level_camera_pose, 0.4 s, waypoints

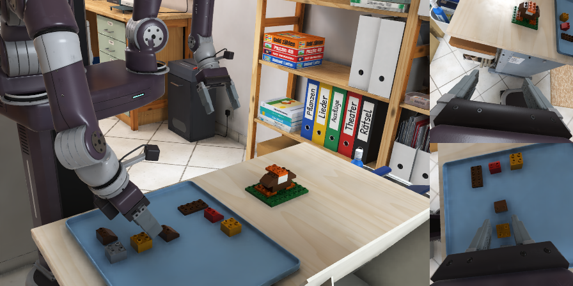R -115 484 691, 40 86 31, 62 -1 -79, 45. L 40 429 1236, 35 78 -52, -79 -6 -61, 94. Base. Camera 537, 1 41 91, 100 -4 0
R471621423540586531562499421045 L510607559535578448421494439094 B500500500

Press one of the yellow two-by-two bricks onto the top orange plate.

R471622423540586531562499421045
